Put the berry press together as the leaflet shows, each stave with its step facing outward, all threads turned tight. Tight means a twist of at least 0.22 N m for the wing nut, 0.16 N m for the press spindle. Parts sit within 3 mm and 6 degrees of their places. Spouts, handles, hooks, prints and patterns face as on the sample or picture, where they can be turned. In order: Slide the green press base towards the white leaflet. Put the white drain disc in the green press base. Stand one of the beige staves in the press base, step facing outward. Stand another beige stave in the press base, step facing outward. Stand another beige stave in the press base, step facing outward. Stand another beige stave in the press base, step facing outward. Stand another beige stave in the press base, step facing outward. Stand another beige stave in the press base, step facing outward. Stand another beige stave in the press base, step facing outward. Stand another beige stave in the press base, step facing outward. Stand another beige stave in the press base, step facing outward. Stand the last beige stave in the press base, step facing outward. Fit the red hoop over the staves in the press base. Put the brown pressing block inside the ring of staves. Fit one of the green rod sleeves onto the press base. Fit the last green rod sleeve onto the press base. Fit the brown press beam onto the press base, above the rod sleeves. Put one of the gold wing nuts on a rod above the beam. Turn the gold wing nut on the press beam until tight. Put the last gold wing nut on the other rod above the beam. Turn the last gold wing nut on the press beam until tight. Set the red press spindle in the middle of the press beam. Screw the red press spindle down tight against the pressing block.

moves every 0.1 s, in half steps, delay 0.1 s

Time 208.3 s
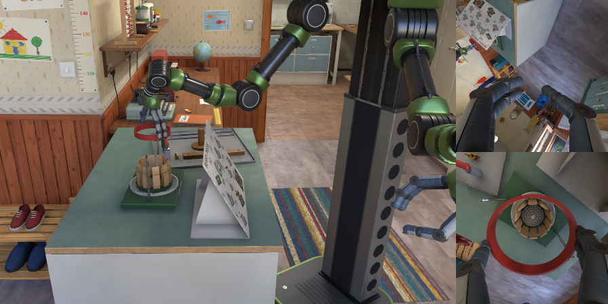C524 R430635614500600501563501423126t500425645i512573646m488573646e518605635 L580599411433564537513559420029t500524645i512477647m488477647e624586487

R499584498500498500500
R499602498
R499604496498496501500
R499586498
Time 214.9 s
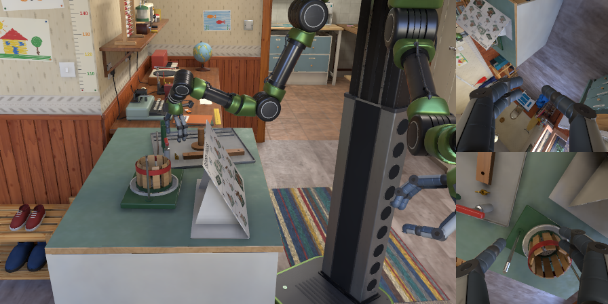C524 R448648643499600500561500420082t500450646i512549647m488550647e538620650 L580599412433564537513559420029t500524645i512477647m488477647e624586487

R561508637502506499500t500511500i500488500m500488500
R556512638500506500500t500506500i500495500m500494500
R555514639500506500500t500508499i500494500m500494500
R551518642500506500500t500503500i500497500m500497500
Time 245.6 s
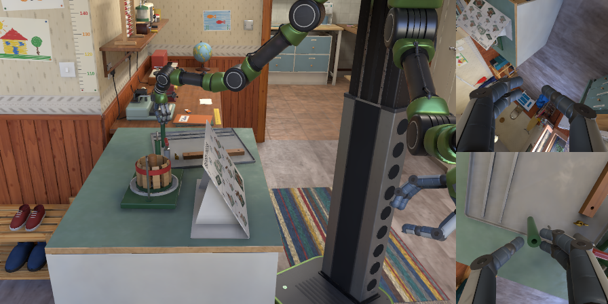C524 R422664722504600495564494423023t500479645i512520647m488518647e512600683 L580599412433564537513559420029t500524645i512477647m488477647e624587487

R501514502t500505500i500495500m500494500
Rt500505500i500495500m500494500
Rt500505500i500495500m500494500
Rt500505498i500496499m500495498
Rt500515493i500488495m500488494
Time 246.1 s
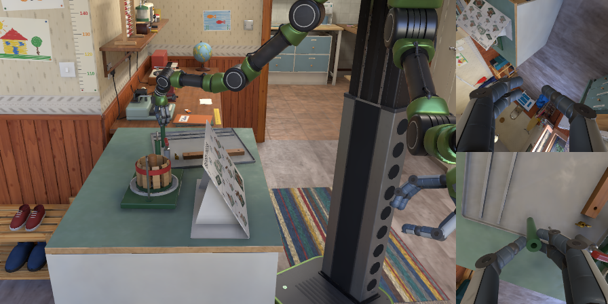C524 R422665722504600495564494423012t500484646i512515647m488512648e512600683 L580599412433564537513559420029t500524645i512477647m488477647e624587487

Rt500525486i500481491m500481490
R501500504t500526485i500479490m500479489
R501492504t500526486i500478490m500478489
R501478504t500525487
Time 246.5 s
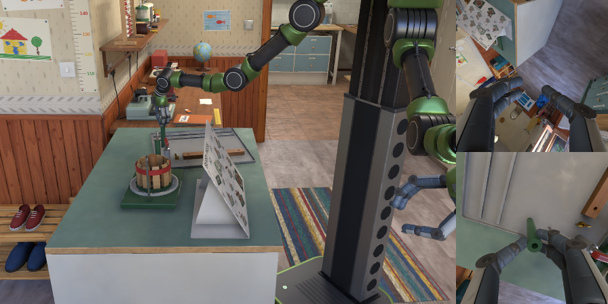C524 R422666722504600495564494423009t500487644i512514646m488511646e512600683 L580599412433564537513559420029t500524645i512477647m488477647e624587487

R500464503
R499452496498498501500
R502444483500496503500
R503440458503488508500
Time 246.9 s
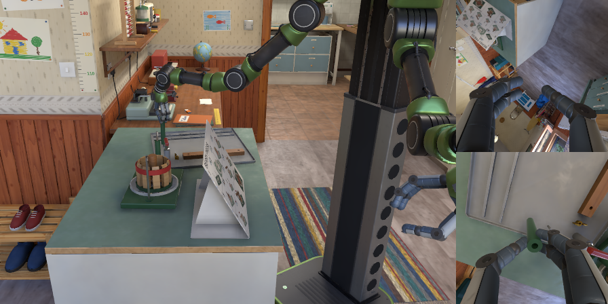C524 R422660722504600495564494423008t500487644i512514646m488511646e513601683 L580599412433564537513559420029t500524645i512477647m488477647e624587487

R506442425505482514500
R509446398508476517500
R511450382507472520500
R511452374507470520500
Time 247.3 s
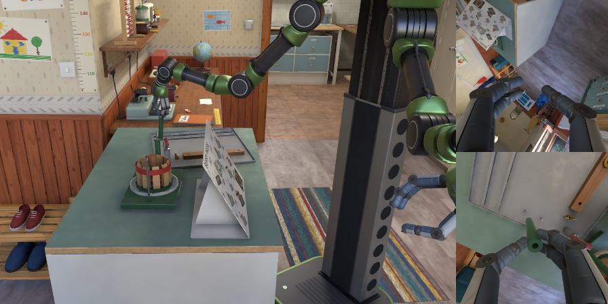C524 R422651712498600498570500429008t500487644i512514646m488511646e518607677 L580599412433564537513559420029t500524645i512477647m488477647e624587487

R510456370507470520500
R510458370506470518500
R510458370505470516500
R510458370501470514500
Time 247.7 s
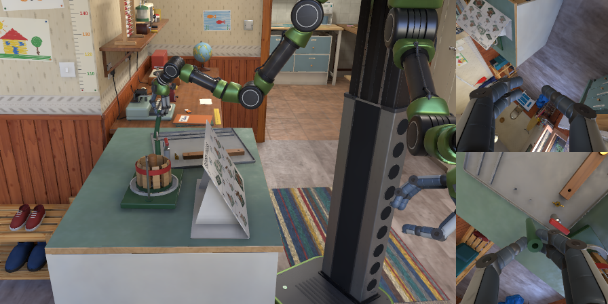C524 R424642688486599501582513444008t500487644i512514646m488511646e529616666 L580599412433564537513559420029t500524645i512477647m488477647e624587487

R510458370501472512500
R509458368500474510500
R509460368500474507500
R507458370501474504500
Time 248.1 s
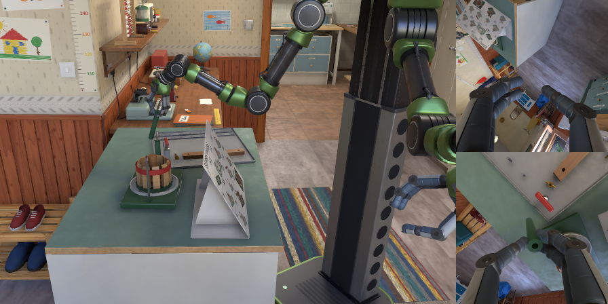C524 R425636669479598500588519456008t500487644i512514646m488511646e532618661 L580599412433564537513559420029t500524645i512477647m488477647e624587487

R507460370501476502500
R507458370499476498500
R507460370499478496500
R506458368500478493500
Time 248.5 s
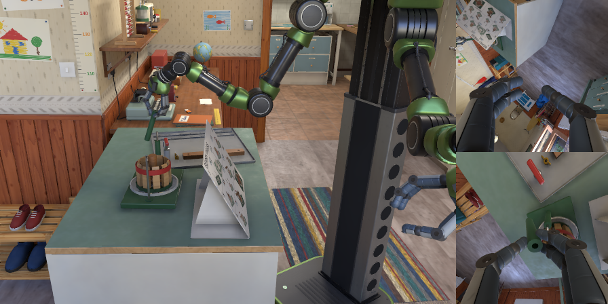C524 R426629647478597498593521469008t500487644i512514646m488511646e532618654 L580599412433564537513559420029t500524645i512477647m488477647e624587487

R507460367500480490500
R506460368500480487500
R506460368501480484500
R506462368502480483500
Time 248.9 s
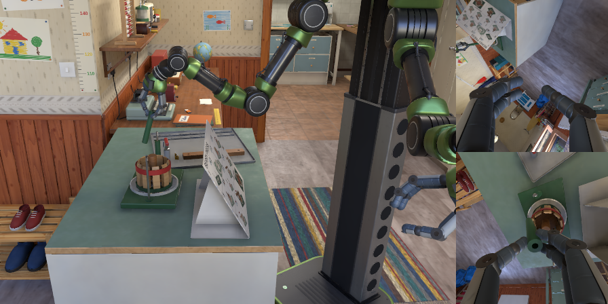C524 R427622624483598496597516480008t500487644i512514646m488511646e526614646 L580599412433564537513559420029t500524645i512477647m488477647e624587487

R506462368503480480500t500524488i500477489
R507464367504480479500
R506464368504482479500
R507474380504484479500
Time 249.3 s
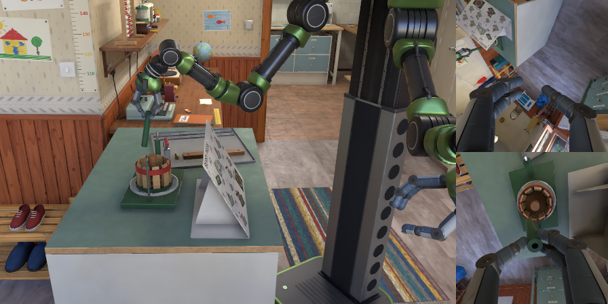C524 R428615599495600497600505493008t500487644i512514646m488511646e516603632 L580599412433564537513559420029t500524645i512477647m488477647e624587487

R506488401502486483500
R507502432503490488500
R504510465
R500510487
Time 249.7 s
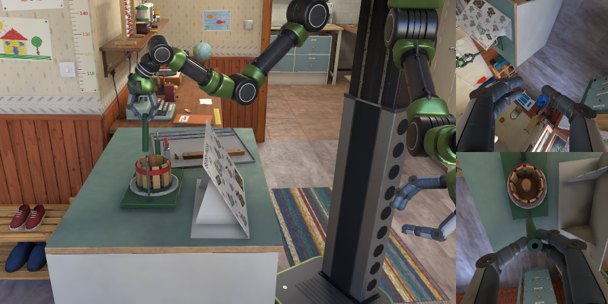C524 R429613583505600500600495500008t500487644i512514646m488511646e512595624 L580599412433564537513559420029t500524645i512477647m488477647e624587487

R502508499
R501504502497500500500
hold
R501502504
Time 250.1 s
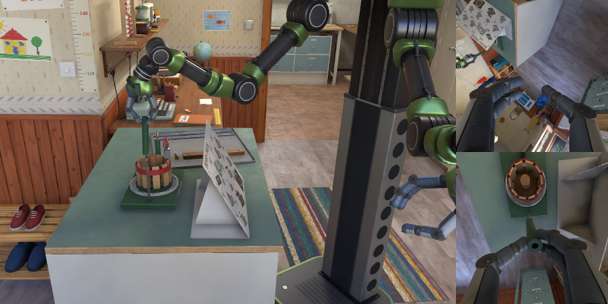C524 R429614582505600500600495501008t500487644i512514646m488511646e512595624 L580599412433564537513559420029t500524645i512477647m488477647e624587487

hold
R502502506500500500500
hold
hold
hold
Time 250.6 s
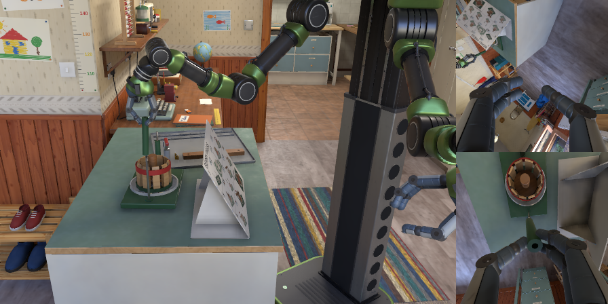C524 R429615582505600500600495501008t500487644i512514646m488511646e512596624 L580599412433564537513559420029t500524645i512477647m488477647e624587487

hold
R502498503
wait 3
R502500506
hold
hold
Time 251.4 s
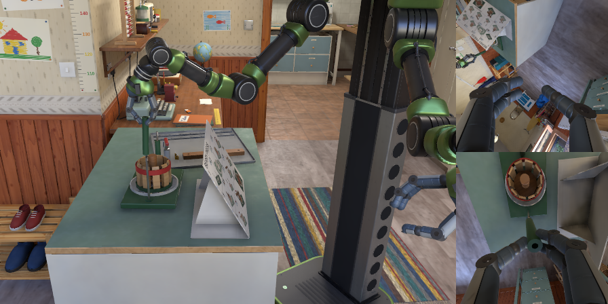C524 R429614582505600500600495501008t500487644i512514646m488511646e512596624 L580599412433564537513559420029t500524645i512477647m488477647e624587487

R501502504
R499502506500500497500
R498504507502500496500
R496506508502500493500
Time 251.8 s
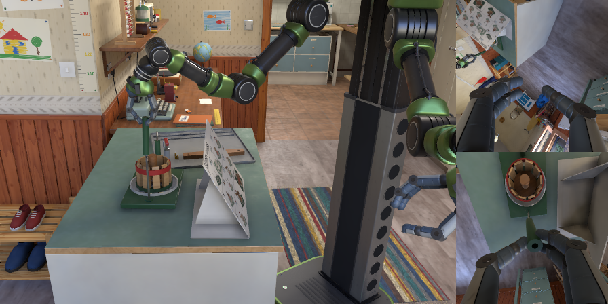C524 R429615582506600500600494501008t500487644i512514646m488511646e512595624 L580599412433564537513559420029t500524645i512477647m488477647e624587487

R495506506
hold
R499504506
R501506504
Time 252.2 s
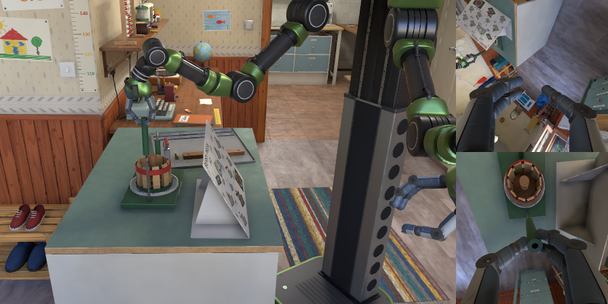C524 R428615582509600501600491501008t500487644i512514646m488511646e511594624 L580599412433564537513559420029t500524645i512477647m488477647e624587487

R504510505
R502512503t500523489i500476488
R502512503
R501510504
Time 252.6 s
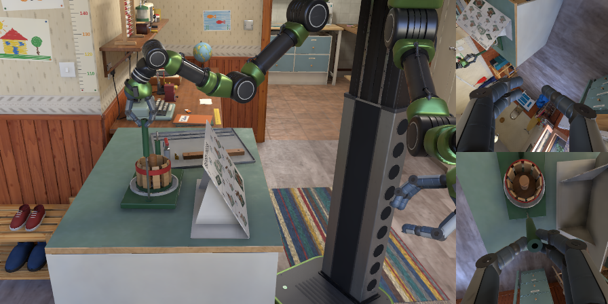C524 R428617582509600501600491501009t500487644i512514646m488511646e511594624 L580599412433564537513559420029t500524645i512477647m488477647e624587487

R501508504
hold
hold
hold
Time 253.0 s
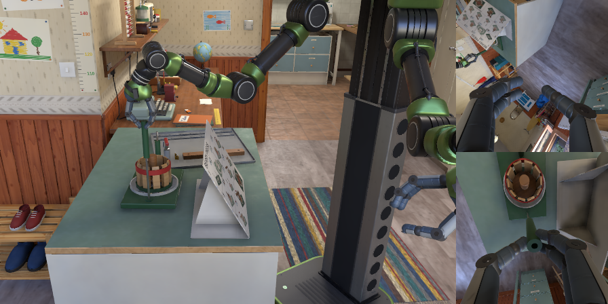C524 R428618582509600501600491501009t500487644i512514646m488511646e511595624 L580599412433564537513559420029t500524645i512477647m488477647e624587487

R502506506497500500500
R500512507496500498500
R496518508496500495500
R492522503500500490500
R496518498505500494500
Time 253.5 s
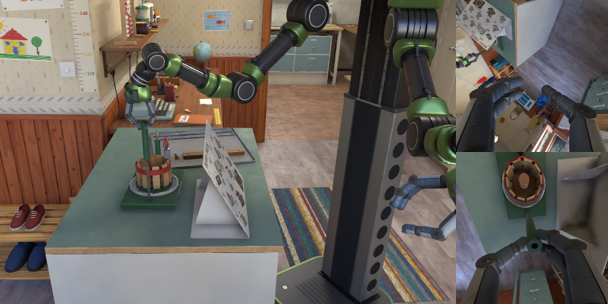C524 R428620583510599500599490501009t500487644i512514646m488511646e511595625 L580599412433564537513559420029t500524645i512477647m488477647e624587487

R504514492508500501500
R514508495507500510500
R518508504500500513500
R512508513493500508500
